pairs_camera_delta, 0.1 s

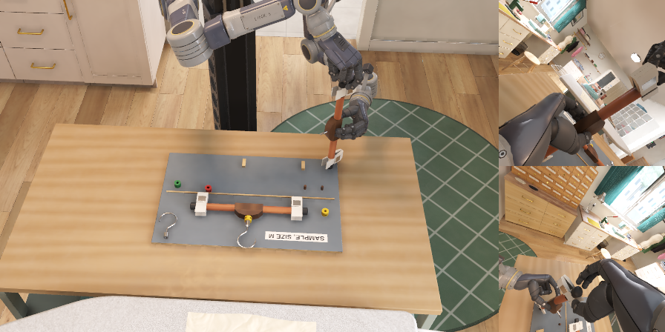R 240 -221 1397, 1 66 75, 83 42 -38, 28, tips 15 26 124, 24 68 125, 7 68 125, -10 40 64, -22 39 58. L 245 -105 1526, -85 39 -34, -52 -64 56, 16, tips 15 -30 124, 22 -61 125, 7 -61 124, -10 -43 55, -22 -42 50. Base. Camera 1266, 0 -65 -76

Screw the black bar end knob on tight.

R: position x=+0 y=+2 z=-1 rotation rx=+0.4 ry=-14.0 rz=-15.7 grip=-1 thumb thumb_x=+0 thumb_y=+0 thumb_z=+0 index index_x=+0 index_y=+0 index_z=+0 middle middle_x=+0 middle_y=+0 middle_z=+0 ring ring_x=+0 ring_y=+0 ring_z=+2 little little_x=+0 little_y=+0 little_z=+0 | L: position x=-2 y=+1 z=+0 rotation rx=-0.1 ry=+7.8 rz=+9.1 grip=-15 thumb thumb_x=+3 thumb_y=-29 thumb_z=-11 index index_x=-1 index_y=+11 index_z=-4 middle middle_x=-2 middle_y=+15 middle_z=-8 ring ring_x=+0 ring_y=+0 ring_z=+0 little little_x=+0 little_y=+0 little_z=+0 | base forward=+0 left=+0 turn_left=+0.0
